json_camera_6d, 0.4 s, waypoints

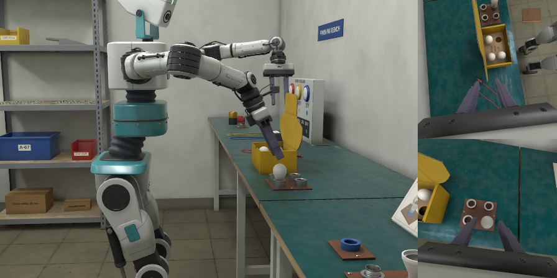R 227 48 1505, 43 89 17, 7 15 -99, 63. L 307 -160 1961, 3 99 -11, -100 2 -7, 45. Base. Camera 393, 0 -99 -15
{"right": {"position": [0.227, 0.048, 1.505], "rotation": [0.900, -0.436, -0.007, 0.067, 0.153, -0.986], "gripper": 0.063}, "left": {"position": [0.307, -0.160, 1.961], "rotation": [0.064, -0.111, -0.992, -0.998, 0.018, -0.066], "gripper": 0.045}, "base": [0.000, 0.000, 0.000]}

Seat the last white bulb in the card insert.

{"right": {"position": [0.238, 0.105, 1.514], "rotation": [0.902, -0.432, -0.007, 0.065, 0.151, -0.986], "gripper": 0.063}, "left": {"position": [0.307, -0.160, 1.961], "rotation": [0.064, -0.111, -0.992, -0.998, 0.018, -0.066], "gripper": 0.045}, "base": [0.000, 0.000, 0.000]}
